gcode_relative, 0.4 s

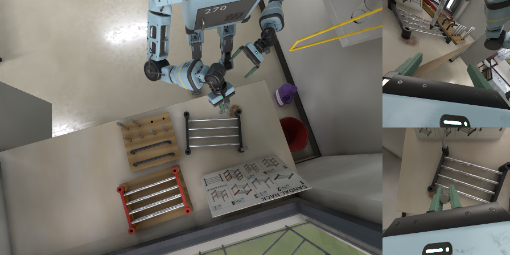R 496 -86 185, 51 20 -83, 35 -94 0, 17. L 286 52 113, 50 -83 -24, -74 -56 37, 110. Base. Camera 708 -294 1190, -16 3 -99, 22 97 -1

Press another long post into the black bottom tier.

T1 G91 G1 X5.5 Y55.4 Z0.7 A0.1 B0.0 C6.8 S0.0
